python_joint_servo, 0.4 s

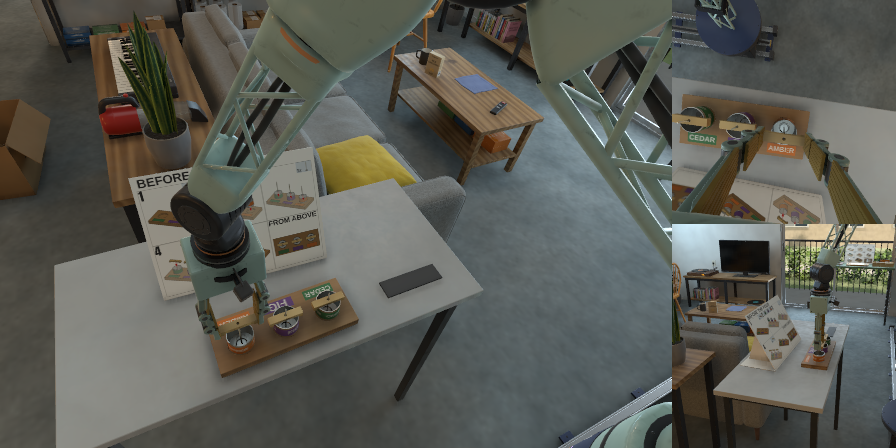R joints -43 48 103 0 29 41, 605 527 121, 0 0 -100, -2 100 0, 76. Torso joints 260. Base. Camera 172 569 872, 59 -33 -73, -41 -91 8
arm.servo_j([-0.743, 0.840, 1.794, -0.004, 0.513, 0.722])
arm.gripper.move(0.076)
torso.move(0.260)
base.move(0.000, 0.000, 0.000)

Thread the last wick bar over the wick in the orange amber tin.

arm.servo_j([-0.743, 0.874, 1.796, -0.005, 0.472, 0.723])
arm.gripper.move(0.067)
